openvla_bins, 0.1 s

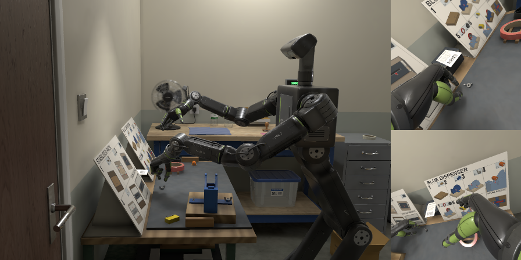R -124 -32 1905, -8 72 -69, -95 16 27, 96, tips 15 -12 123, 21 106 124, 4 106 125, -13 107 122, -28 104 102. L -146 212 1601, 1 94 34, 86 17 -48, 7, tips 15 -31 124, 16 -63 126, 7 -44 74, -10 -40 66, -21 -39 60. Base. Camera 556, 2 -99 -17

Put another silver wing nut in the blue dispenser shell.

128 128 128 128 128 128 255 128 128 128 128 128 128 128 128 128 128 128 128 128 128 128 127 131 133 128 131 127 19 128 128 128 128 128 128 128 128 128 128 128 128 128 128 128 128 128 128
